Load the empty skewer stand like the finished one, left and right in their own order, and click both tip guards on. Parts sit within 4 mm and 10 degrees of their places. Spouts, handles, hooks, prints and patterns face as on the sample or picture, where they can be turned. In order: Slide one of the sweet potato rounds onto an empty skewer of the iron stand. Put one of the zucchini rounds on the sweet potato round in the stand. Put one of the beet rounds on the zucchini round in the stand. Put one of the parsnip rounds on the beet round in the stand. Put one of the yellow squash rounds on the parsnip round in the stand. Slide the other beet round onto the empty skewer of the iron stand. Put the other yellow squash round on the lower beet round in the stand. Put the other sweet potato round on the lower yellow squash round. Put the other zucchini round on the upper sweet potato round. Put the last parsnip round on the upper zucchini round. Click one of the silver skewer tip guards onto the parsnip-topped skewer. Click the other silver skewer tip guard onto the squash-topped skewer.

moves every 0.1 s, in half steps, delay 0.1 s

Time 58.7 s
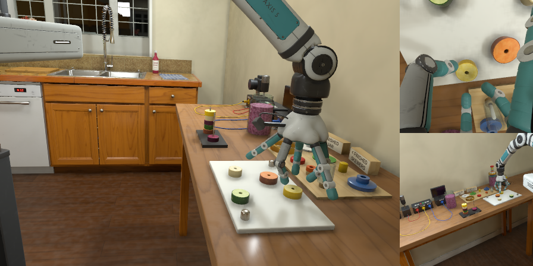C517 R558570400500600500582500557052t500466646i613463629m520528646r480527647l388464629e475447396

R498534500t500505500m498497500r503496500
R496522500
R496510498t500505500r503496500
Rt500505500m498497500r503496500
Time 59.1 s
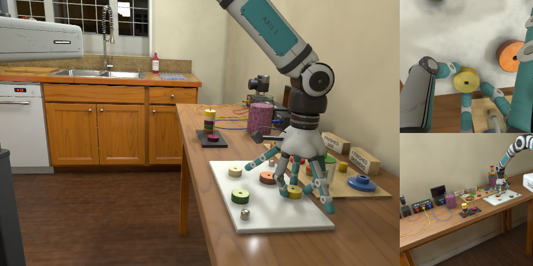C517 R558578400500600500582500557045t500470646i613463629m518526646r482524647l388464629e476454397

Rt500505500m498497501r503496500
Rt500499500m498497501r500499500
R498494500t500501499m500499500r501498499
R498476500t500510496i498501502m496495497r505493496l502501502
